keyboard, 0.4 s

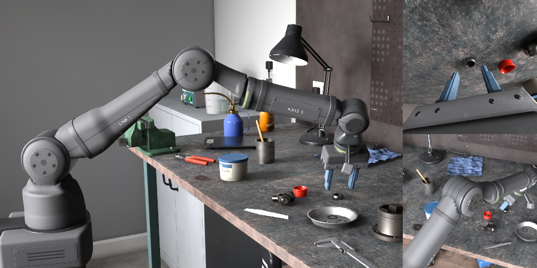R 354 460 1487, -3 90 44, -100 0 -7, 52. Camera 1360, -1 21 98, 100 3 0

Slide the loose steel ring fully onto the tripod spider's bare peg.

> a2 f8 s1
